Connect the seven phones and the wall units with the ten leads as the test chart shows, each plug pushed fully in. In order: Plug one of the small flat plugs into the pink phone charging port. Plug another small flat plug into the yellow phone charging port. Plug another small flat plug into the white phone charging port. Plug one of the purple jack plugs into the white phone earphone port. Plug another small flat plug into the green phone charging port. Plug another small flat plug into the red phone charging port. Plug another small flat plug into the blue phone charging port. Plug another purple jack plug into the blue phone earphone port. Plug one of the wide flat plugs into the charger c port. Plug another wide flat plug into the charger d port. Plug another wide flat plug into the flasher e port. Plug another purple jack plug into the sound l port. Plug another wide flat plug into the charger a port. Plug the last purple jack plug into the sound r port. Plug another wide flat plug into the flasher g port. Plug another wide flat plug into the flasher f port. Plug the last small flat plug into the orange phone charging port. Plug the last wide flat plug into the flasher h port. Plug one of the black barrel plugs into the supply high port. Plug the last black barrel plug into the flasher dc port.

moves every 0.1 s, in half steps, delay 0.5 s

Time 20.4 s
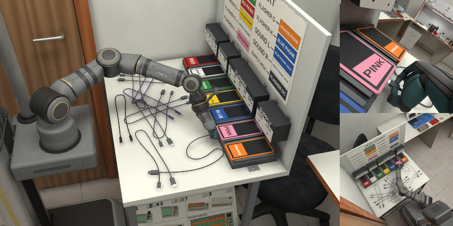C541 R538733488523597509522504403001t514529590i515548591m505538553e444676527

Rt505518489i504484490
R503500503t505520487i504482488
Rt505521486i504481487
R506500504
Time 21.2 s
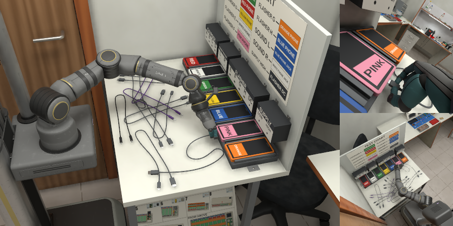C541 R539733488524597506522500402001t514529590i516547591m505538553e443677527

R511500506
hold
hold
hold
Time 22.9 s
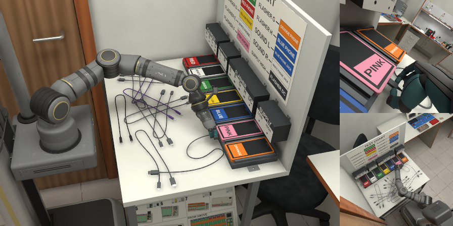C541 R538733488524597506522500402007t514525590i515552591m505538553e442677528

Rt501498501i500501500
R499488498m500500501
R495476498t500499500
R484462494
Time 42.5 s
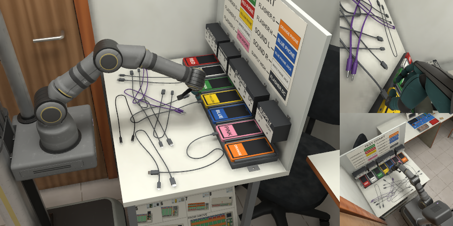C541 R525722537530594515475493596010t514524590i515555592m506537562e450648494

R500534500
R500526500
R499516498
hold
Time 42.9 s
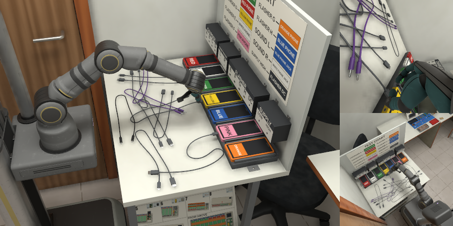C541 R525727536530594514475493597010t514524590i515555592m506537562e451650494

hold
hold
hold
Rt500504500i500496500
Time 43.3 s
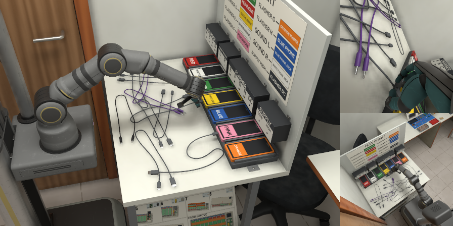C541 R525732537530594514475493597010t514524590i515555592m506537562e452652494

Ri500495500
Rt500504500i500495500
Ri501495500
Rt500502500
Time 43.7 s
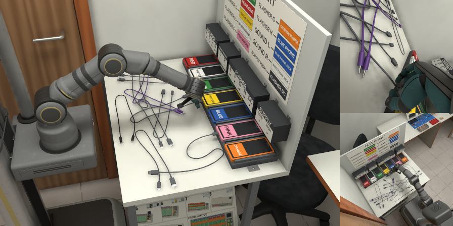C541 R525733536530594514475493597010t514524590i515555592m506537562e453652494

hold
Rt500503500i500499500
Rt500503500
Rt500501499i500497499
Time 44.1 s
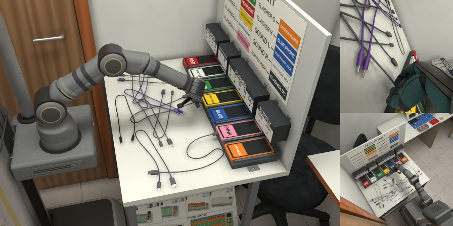C541 R525733536530594514475494597003t515528590i515549592m506537562e453652494

Rt500500501i500499500
R502498499t500501499i500498499
R503498501t500501500i500501500
R505498502
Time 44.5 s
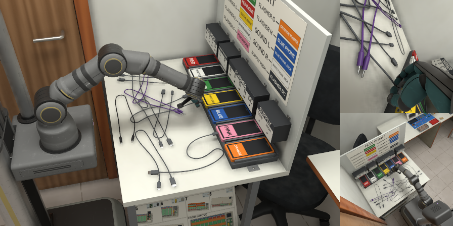C541 R525733536530594514475494597000t515530590i516547592m506537562e453652494

R507498501
R506498499
R506500499
R508498499502500499500
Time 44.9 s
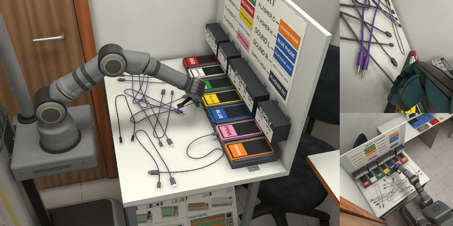C541 R526732537530594514475494597000t515531590i516546592m506537562e453653494

R509498501
R509498501t499501501
Rt499499501
Rt499502499i500497499
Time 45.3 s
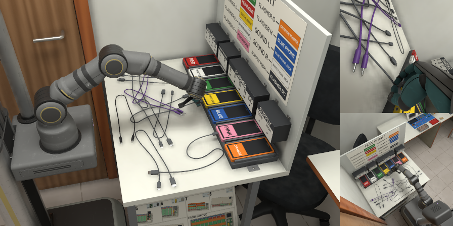C541 R526732537530594514475494597000t515532590i516547592m506537562e453653494

Rt500505497i501494497m500500497
Rt500507496i501493496
hold
Rt499504498i500495498m500500498
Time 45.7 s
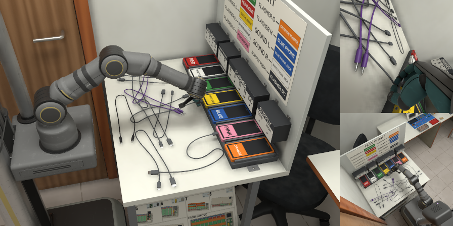C541 R527732537530594515474493596000t516532590i516547592m506537562e454654494

R504498498t499502499i500498499m500500499
R499498498t499497501i500503501m500500501
R497500497t498493501i499507501
R495498498t499492502i499508502m500500502
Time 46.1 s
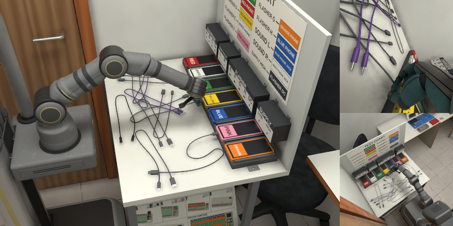C541 R527732537530594515474493596000t516534589i516545590m506537559e454654494

R495484498t499492501i499506501m500500502
R495464498t499496500m500500502
R495450498t500499500i500501500
R495444498
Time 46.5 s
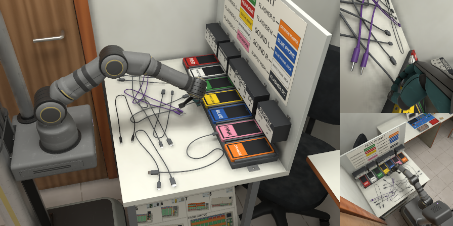C541 R527732537530594515475493596000t516533589i516546591m506537559e454654494

R497458499
hold
hold
hold
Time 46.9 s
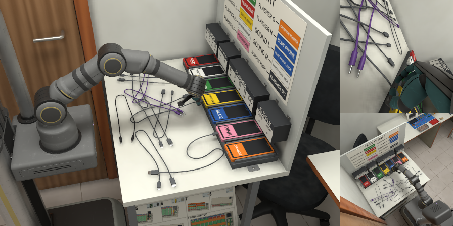C541 R526729537530594515475493597008t515525590i515554592m506537562e452652494

hold
hold
hold
R499498498
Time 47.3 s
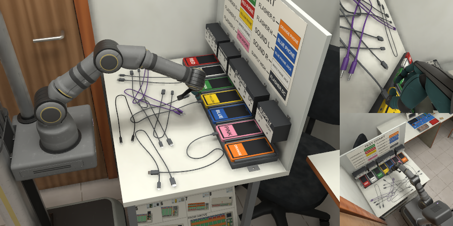C541 R525723537530594515475493597008t515525590i515554592m506537562e450648493

hold
hold
hold
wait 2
R488490497e487486506
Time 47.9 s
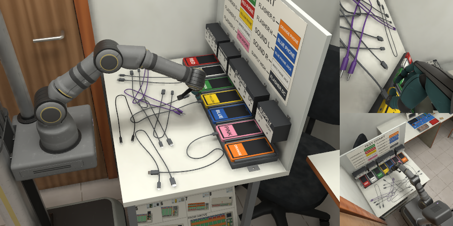C541 R525722537530594515475493596008t515525590i515554592m506537562e450648493

R473474492
R454448489
R441424484
R432408484
R434408483
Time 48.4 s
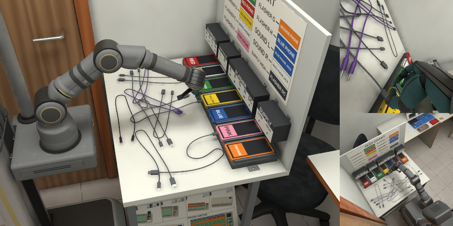C541 R525722536530594515475493597008t515525590i515554592m506537562e450648493

R454436489
R475468493
hold
hold
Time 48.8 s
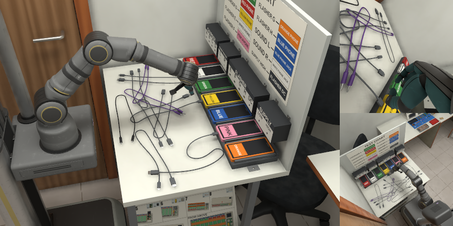C541 R517713535531594515475493597008t515525590i515554592m506537562e443640493

hold
hold
B500502500
B500511500
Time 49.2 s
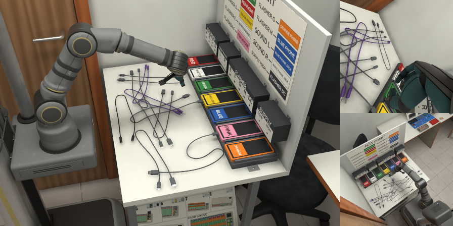C541 R510703533530594515475493597008t515525590i515554592m506537562e433632490

B500524500
B500538500
B500549500
B500556500
B500561499
B500562499
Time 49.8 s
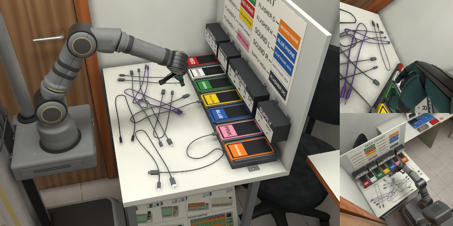C541 R509703534530594515475493596008t515525590i515554592m506537562e433632492

B499561500
B499556500
R501498497 B500548500
B500537500
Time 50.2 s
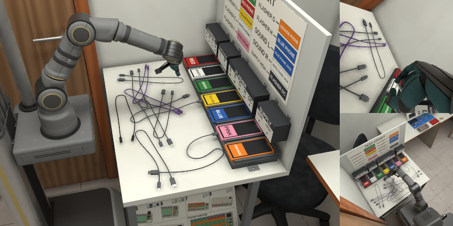C541 R505703554530594515475493596008t515525590i515554592m506537562e428632511

B500524500
B500511500
hold
hold
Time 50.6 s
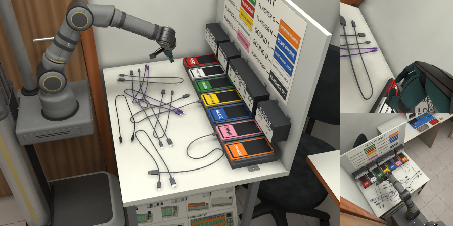C541 R499703579530594515475493597008t515525590i515554592m506537562e422632536

hold
hold
R501502493500512504500t500499500i500501500
R503506486498526510500t499497500i499503500
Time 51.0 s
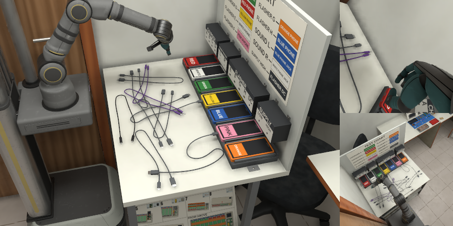C541 R497703590530594515475493597008t515525590i515554592m506537562e420632547

R504508479497542514500
R505508472496552517500
R505508467498558520500t500499500
R506508463498560520500
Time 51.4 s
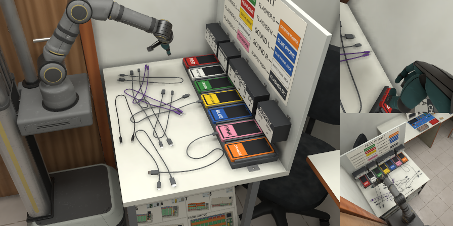C541 R497703590530594515475493597008t515525590i515554592m506537562e420632547

R507508460501562522500
R508508457502562521500
R507508456507560521500
R508508453508560518500
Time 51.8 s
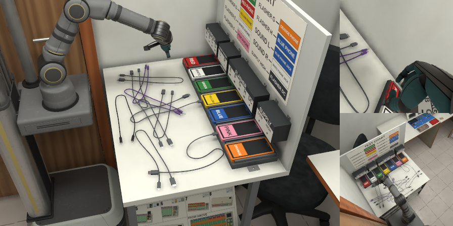C541 R497704587525596508496493600012t514523590i514556592m506537562e418630547

R507508451510560518500
R507510451510560518500
R507512451512560519500
R507514451514560518500
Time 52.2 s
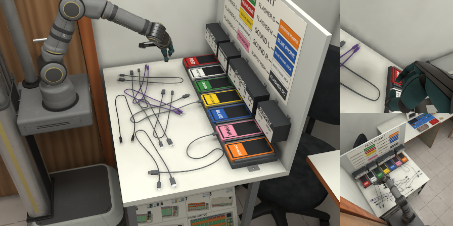C541 R498706580514599500533495594012t514522590i514557592m506537562e414629546

R507516451515560515500
R505520452516560513500
R504524455517560510500
R503528457519562509500
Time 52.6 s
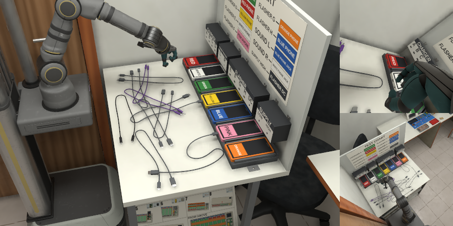C541 R499707572503600503565496576012t514522590i514557592m506537562e412627545

R504534459518562507500
R503540462518560507500
R504560463517548504500e523510503
R503580466512536503500
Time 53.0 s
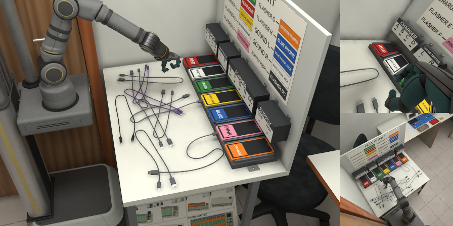C541 R499710564496599512588498547012t514522590i514557592m506537562e411627544

R502586473507522501500
R501578482
R501550491
hold
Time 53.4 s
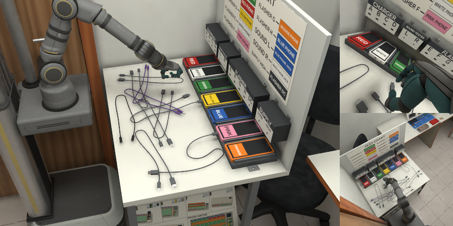C541 R500716557498597525599499511012t514522590i514557592m506537562e411627543

hold
R500500500
hold
hold
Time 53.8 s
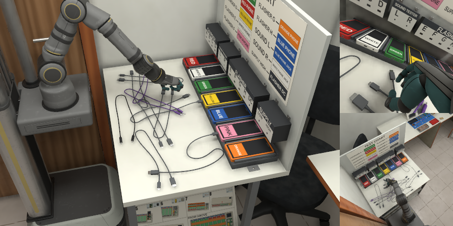C541 R500731552501595531600500495012t514522590i514557592m506537562e420631544

hold
R501504532t500501500i500498499
R502508566t500507498i501493497m500500499
R502514591t500502499i500498499m500500501
R503518592t501507498i501494498m500500499
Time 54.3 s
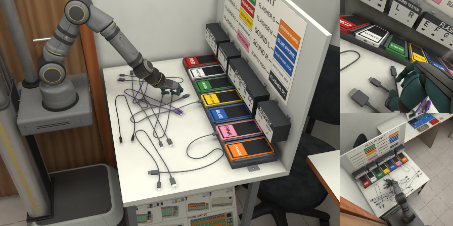C541 R500732552502595531600500495012t514522590i514557592m506537562e420632544

R502522571t500499501i499502501m500500501
R503524547t500501500i500497500m499500500
R502522521t500497501i499503501
R501518506
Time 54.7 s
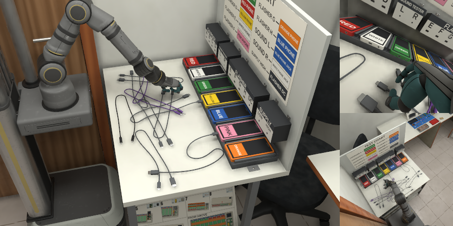C541 R501734561502595531600500495006t514526589i515552590m506537562e421632547

R501510493t500498501
R500504485i500501501
R499500478m500500501
R499500477
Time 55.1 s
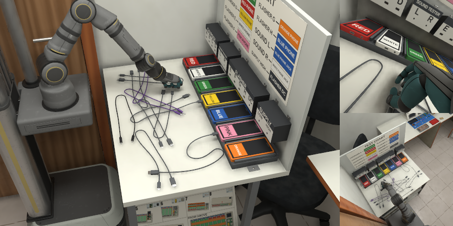C541 R501737570501595531600500495005t514527590i515551591m505537562e422634552

R499500477
R499500477
R501500476
R499500477
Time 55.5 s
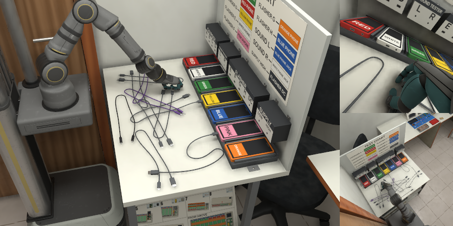C541 R501739570502595531600500495008t515525590i515554592m505537562e423636554

R499500478
R499500477
R501500476
R499500478
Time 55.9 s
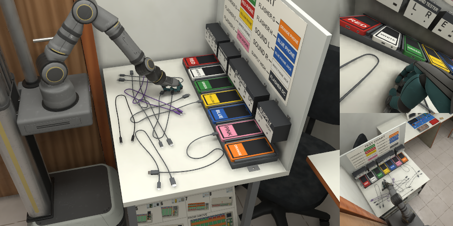C541 R501739565502595531600500495008t515525591i515554592m505537563e423635552

R500500485
hold
hold
hold
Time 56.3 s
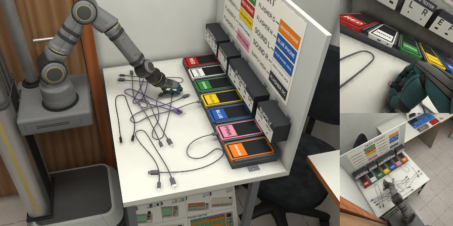C541 R500739562502595531600500495008t515525591i515554592m505537563e424635551

hold
Ri499500499
R501502502
R501504508500502500500
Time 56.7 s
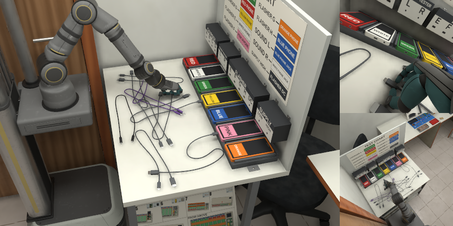C541 R500739559502595531600500495008t515525590i515554592m505537563e424635550

R500504511
hold
Ri500500501
hold
Rt501498501
hold
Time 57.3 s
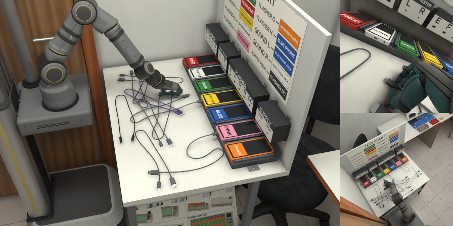C541 R500739560502595531600500494008t514525590i515554591m505537563e424635551

Rt501500501i500499500
Rt500504501i500495501
hold
R501504502i501495500
Rt499498500i500499500
Rt500503498i501495497m500500499
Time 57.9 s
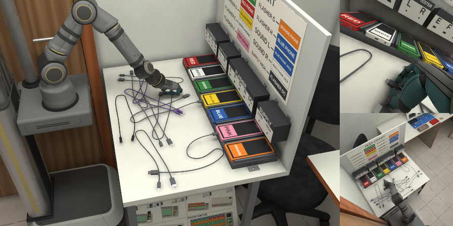C541 R500739561502595531600500494008t515525590i515554591m505537563e424635551

Rt501509495i502490494m500500497
Rt502515492i503486491
Rm500500497
Rt502515493i503485492m500500497
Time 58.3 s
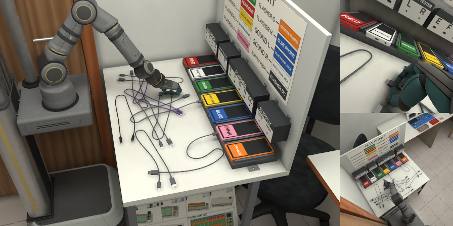C541 R500739561502595531600500494003t515528591i515550592m505537563e424635551

hold
R500496500m500500497
R500492500
R500484500t502514492i503487492m500500498
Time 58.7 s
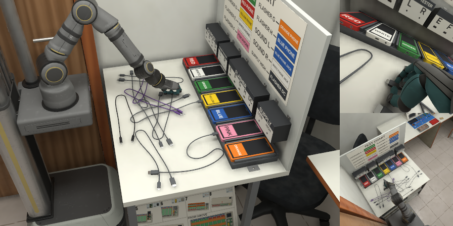C541 R500740561502595531600500494001t515529589i516548590m505537560e424635551

R502480499t501510495i502491495m500500498
R502482499t501506497i501494497m500500498
Rm500500498
Rm500501498
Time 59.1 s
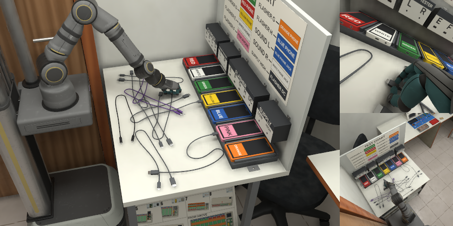C541 R500739561502595531600500494001t515529590i515547591m505537556e424635551

Ri501494497
hold
hold
hold
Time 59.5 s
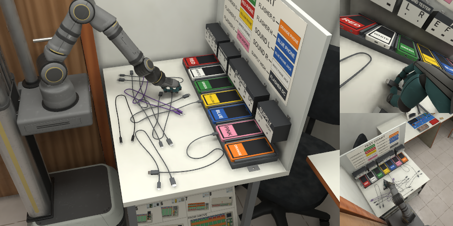C541 R500736561502595531600500494001t515528590i516548591m505537554e422634550

hold
hold
hold
hold
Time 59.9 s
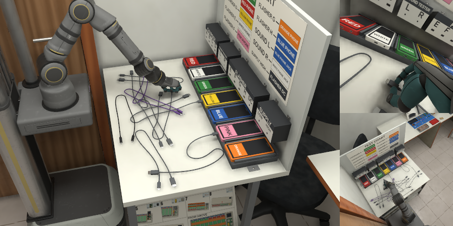C541 R500736561502595531600500494002t515528590i515548591m505538552e422634550

hold
hold
hold
hold
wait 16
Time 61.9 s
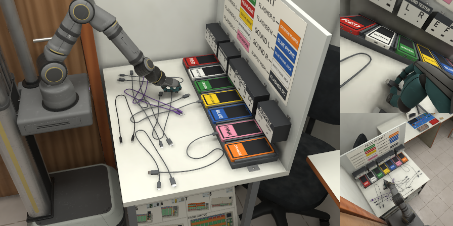C541 R500736561502595531600500494002t515528590i515548591m505538552e422634550

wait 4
R500496500
R500482500
R500468500500502500500
R500462504500512500500
R500462511500524500500
R500460520501538502500
R498458525501548502500
R496460530499554503500
R493466535499556503500t502508496i502492495
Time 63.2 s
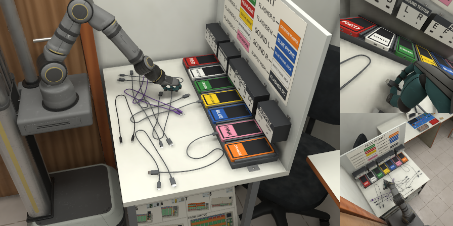C541 R500734561502595531600500493002t515528590i515548591m505538552e420632549

R494474537499558503500t502510495i502491494e482500529
R497480538501558502500t502512494i502489493
R500488539501558502500t502513494i502488493
R502494540501556502500t502515492i502487492
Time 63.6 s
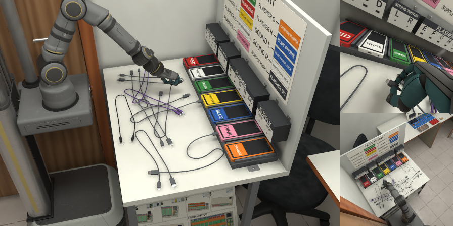C541 R500726564509595530595501470002t515528590i515548591m505538552e413628548

R506502539501556502500
R512508538500556500500
R520518537500558500500
R527526536501556502500
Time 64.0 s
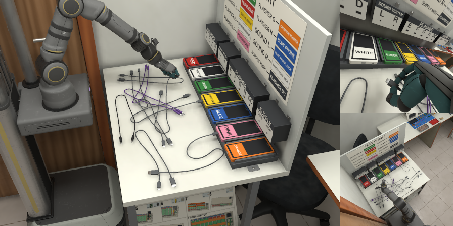C541 R500722570516595526582502443002t516528590i516547591m505538552e411628552

R539536535501552502500
R549542533501546502500
R552544525500530500500
R546540517
